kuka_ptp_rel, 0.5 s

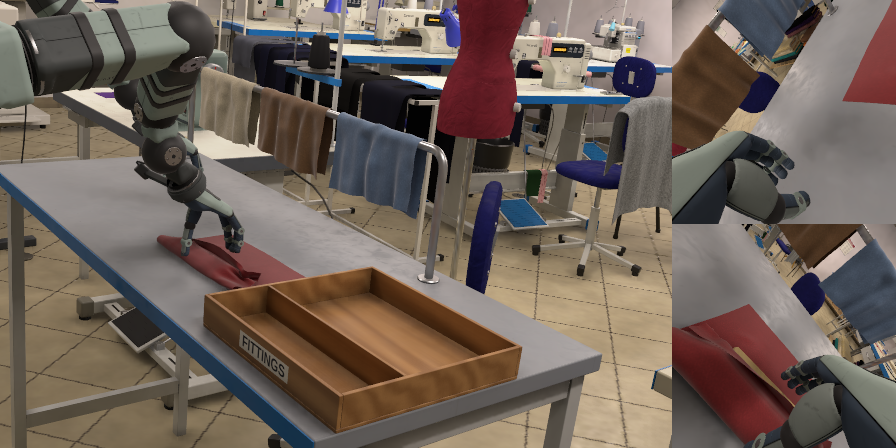R joints 103 1 52 92 52 25 1, 531 -11 852, -1 0 -100, 100 -1 -1, 73, tips 12 -4 105, 18 83 106, 3 82 105, -11 83 103. L joints 117 27 15 85 3 -2 -40, 613 258 888, -1 -1 -100, -96 27 1, 26, tips 13 -20 104, 18 -59 105, 3 -59 105, -11 -59 102. Torso joints 750. Base. Camera -175 -1245 1354, 59 75 -30, 80 -60 9

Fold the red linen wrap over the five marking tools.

R: PTP_REL {A1 -1.67, A2 -0.63, A3 -1.07, A4 -1.33, A5 -1.26, A6 0.86, A7 -0.46}
R: GRIP(80.6)
R: SET_thumb({thumb_x 0.0, thumb_y -2.5, thumb_z -1.0})
R: SET_index({index_x 0.0, index_y 2.7, index_z -0.9})
R: SET_middle({middle_x 0.0, middle_y 3.4, middle_z 0.1})
R: SET_ring({ring_x 0.0, ring_y 2.5, ring_z 0.1})
L: PTP_REL {A1 -0.26, A2 0.13, A3 -0.09, A4 -0.15, A5 -0.23, A6 0.04, A7 -0.16}
